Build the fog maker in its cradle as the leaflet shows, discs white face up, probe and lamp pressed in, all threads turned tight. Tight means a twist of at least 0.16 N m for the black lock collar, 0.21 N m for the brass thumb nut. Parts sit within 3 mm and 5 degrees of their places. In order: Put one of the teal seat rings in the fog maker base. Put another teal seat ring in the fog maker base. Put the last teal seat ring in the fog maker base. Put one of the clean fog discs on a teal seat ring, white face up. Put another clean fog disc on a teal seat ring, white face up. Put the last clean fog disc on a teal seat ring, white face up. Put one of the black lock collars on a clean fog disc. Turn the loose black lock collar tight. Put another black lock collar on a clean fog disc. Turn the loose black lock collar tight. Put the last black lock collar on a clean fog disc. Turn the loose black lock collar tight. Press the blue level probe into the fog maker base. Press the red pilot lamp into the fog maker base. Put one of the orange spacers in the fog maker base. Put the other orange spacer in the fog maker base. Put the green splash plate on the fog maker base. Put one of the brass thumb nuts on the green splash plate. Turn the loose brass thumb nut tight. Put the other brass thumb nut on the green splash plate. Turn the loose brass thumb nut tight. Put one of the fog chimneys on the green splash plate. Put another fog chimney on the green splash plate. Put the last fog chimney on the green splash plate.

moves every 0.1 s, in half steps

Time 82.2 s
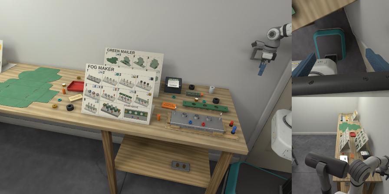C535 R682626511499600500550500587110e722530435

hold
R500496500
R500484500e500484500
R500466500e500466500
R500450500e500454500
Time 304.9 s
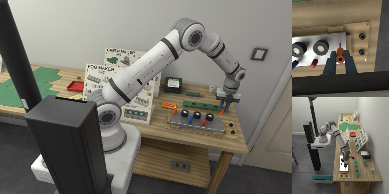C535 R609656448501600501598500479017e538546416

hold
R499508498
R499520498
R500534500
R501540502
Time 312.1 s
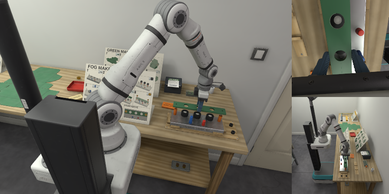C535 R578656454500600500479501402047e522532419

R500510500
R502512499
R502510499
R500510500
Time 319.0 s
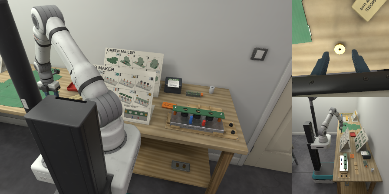C535 R362670481499600500598501479049e408542438

R497544497
R497552497
R498544499
R499532498
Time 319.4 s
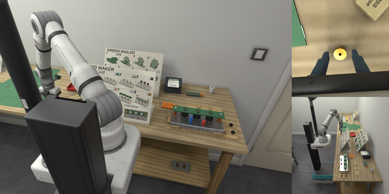C535 R361679480500600500598500479049e404548441

R500516500
hold
hold
hold
R500498500500500500460
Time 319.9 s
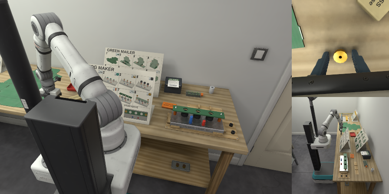C535 R361682480500600500598501479049e403549442

R500498500500500500460
R500500500500500500460
R500500500500500500460
R500500500500500500462
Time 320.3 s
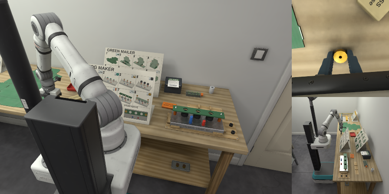C535 R361682480500600500598500479029e403549442

hold
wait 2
R501490498
R503476497
R521458492500496500500
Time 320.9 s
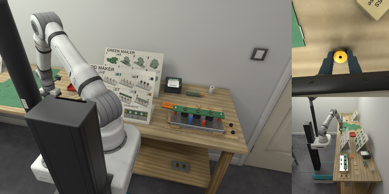C535 R362680480499600500598501479029e404548441

R547442484500488500500
R574434477500480500500
R594436471500476500500
R604444470499474498500
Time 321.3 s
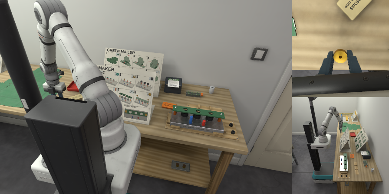C535 R375668476499600501600501491029e414535436

R608450471499472498500
R611454472499468498500
R611456474498466499500
R612456478498464499500
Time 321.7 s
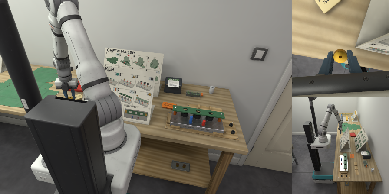C535 R396658471499600500599501512029e429523429

R614458484499464498500
R615460488499462498500
R614462490499460498500
R610464493499458498500
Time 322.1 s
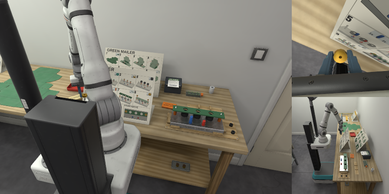C535 R419650468499600500593501538029e444514422

R609464494499458498500
R607468494499458498500
R605470495500458500500
R602472493500458500500
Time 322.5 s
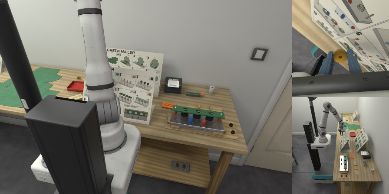C535 R440644467499600500578501563029e456510414

R600474492499458498500
R599476490501458498500
R601478488499458498500
R602480485499458498500
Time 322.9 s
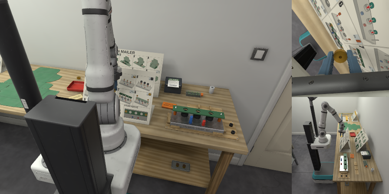C535 R460639465499600500557500582029e463508406

R601482483499456498500
R600486479499456498500
R602488477499458498500
R604492478499458498500
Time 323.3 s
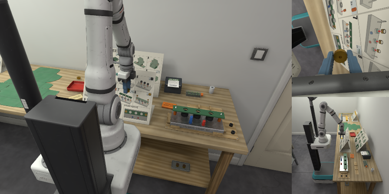C535 R480636461499600500530500595029e468507401

R607494480499458498500
R607498480499458498500
R607502482499458498500
R611508487499458498500
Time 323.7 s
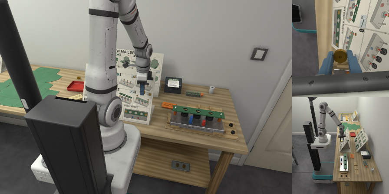C535 R501635456500600500502500600029e473507402

R614514492499458498500
R616522498499458498500
R618530504500458500500
R616538512500460500500
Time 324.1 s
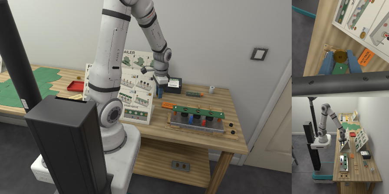C535 R524639455500600500473500596029e485510409

R613548517499462498500
R599556519501468498500
R580560519501474498500
R556554515501482498500
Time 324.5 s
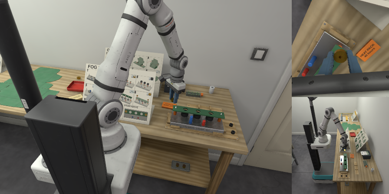C535 R543650459500600501452500588029e501519419

R532544510
R512528505
R502512501500500500500
hold
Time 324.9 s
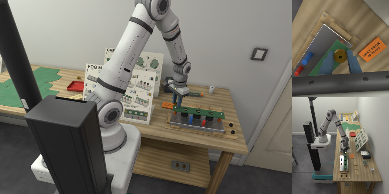C535 R547656460501600501449500586029e506523422

hold
hold
R500506500
R499512498
R499514498
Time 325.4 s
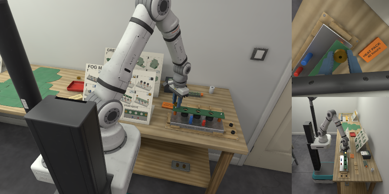C535 R547657460501600501449500586029e507523423

R499512498
R500512500
R500510500
R500506500
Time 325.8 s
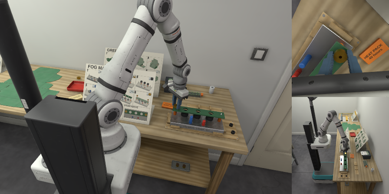C535 R547660460500600500449500586029e508525424

hold
hold
R500502500500544500500
R500502500500590500500
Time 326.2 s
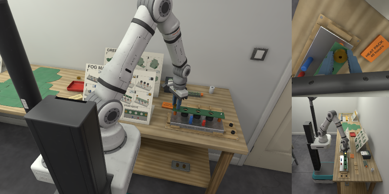C535 R547660460501600501457500590029e508525424

R500502500500616500500
R500502500500618500500
R500502500500618500500
R500502500500618500500
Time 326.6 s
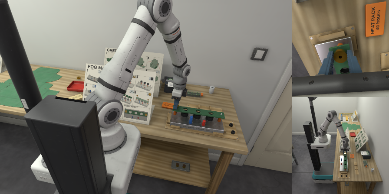C535 R547660460500600501544499590029e508525424

R500502500500618500500
R500502500500618500500
R500502500500618500500
R500502500500618500500
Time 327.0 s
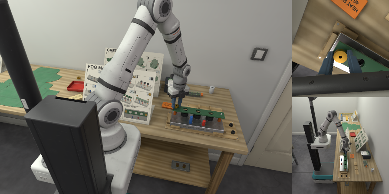C535 R548660460500600501595499530029e508525424

R500502500500618500500
R500502500500618500500
R500502500500618500500
R500502500500620500500
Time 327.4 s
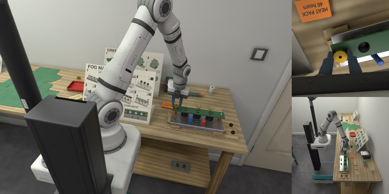C535 R548660460500600501588500452029e508525424

R500502500500620500500
R500502500500618500500
R500502500500618500500
R500502500500618500500
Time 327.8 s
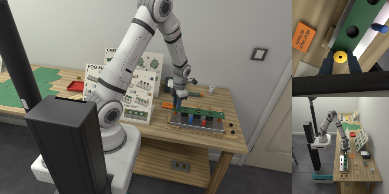C535 R548660460500600501525500403029e508525424

R500502500500618500500
R500502500500618500500
R500502500500618500500
R500502500500620500500
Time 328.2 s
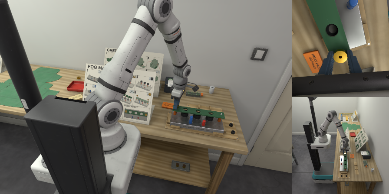C535 R548660460500600501457501410029e508525424

R500502500500620500500
R500502500500618500500
R500502500500618500500
R500502500500618500500
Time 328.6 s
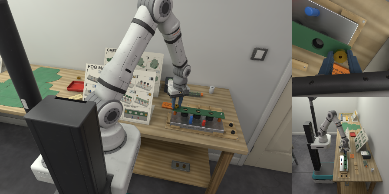C535 R548660460500600501402500480029e508525424

R500502500500618500500
R500502500500616500500
R500502500500598500500
R500502500500574500500
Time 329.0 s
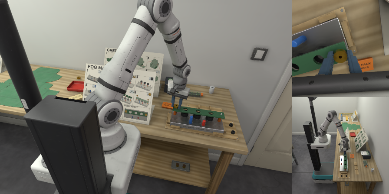C535 R547660460500600501413500549029e508525424

R500502500500542500500
R500502500500518500500
hold
hold
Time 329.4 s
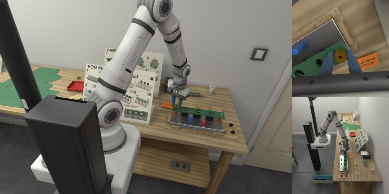C535 R547660460500600501420500560029e508525424

R500502500500500500510
R500502500500500500508
hold
hold
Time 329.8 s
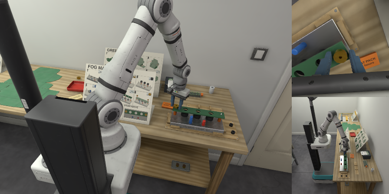C535 R547660460500600501420500560037e508525424

R499498498500494500500
R500498500500456500500
R500500500500414500500
R500500500500390500500
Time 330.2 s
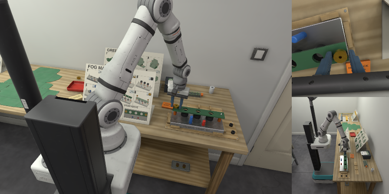C535 R547660460500600501403500526037e508525424

R500500500500386500500
R500500500500384500500
R500500500500384500500
R500500500500384500500
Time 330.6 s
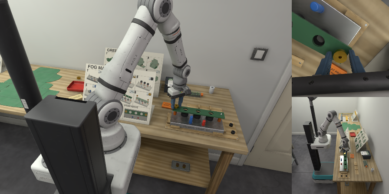C535 R547660460501600501414501448037e508525424

R500498500500384500500
R500498500500384500500
R500500500500384500500
R500500500500384500500
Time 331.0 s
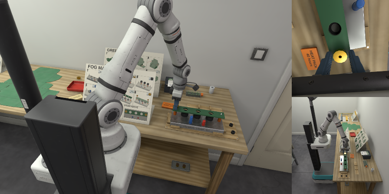C535 R547660460501600501478501402037e508525424

R500500500498386501500
R500500500498386501500
R500500500500384500500
R500500500500384500500
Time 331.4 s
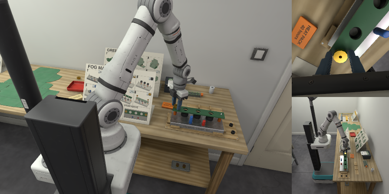C535 R547660460500600500546500411037e508525424

R500498500500384500500
R500500500500384500500
R500500500500384500500
R500500500500384500500
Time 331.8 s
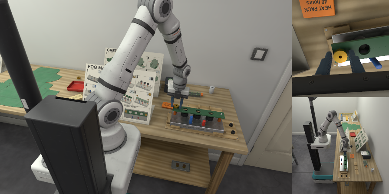C535 R548660460500600501598500481037e508525424

R500498500500384500500
R500500500500384500500
R500500500500386500500
R500500500500386500500
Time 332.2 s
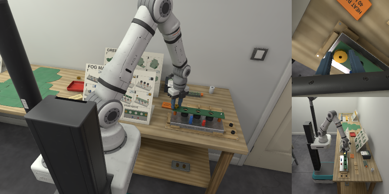C535 R548660460500600501587499549037e508525424

R500498500500384500500
R500498500500384500500
R500500500500390500500
R500500500500416500500
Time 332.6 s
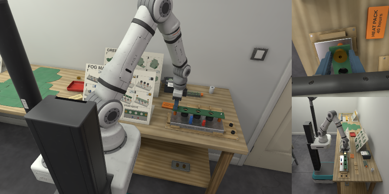C535 R547660460500600500526500596037e508525424

R500500500500446500463
R500500500500474500500
hold
hold
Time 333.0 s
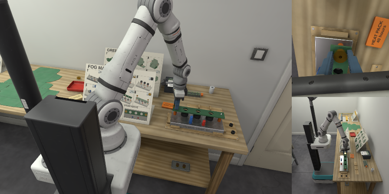C535 R547660460500600500501500600029e508525424

hold
hold
R500500500500508500500
R500500500500544500500
R500500500500584500500
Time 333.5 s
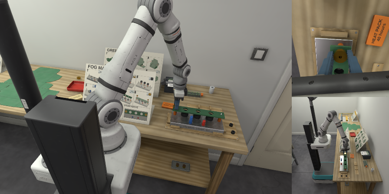C535 R547660460500600500506500600029e508525424

R500500500500608500500
R500500500500614500500
R500500500500614500500
R500500500500614500500
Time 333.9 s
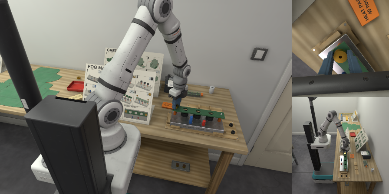C535 R548660460500600501578500563029e508525424

R500500500500614500500
R500500500500614500500
R500500500500612500500
R500500500500612500500
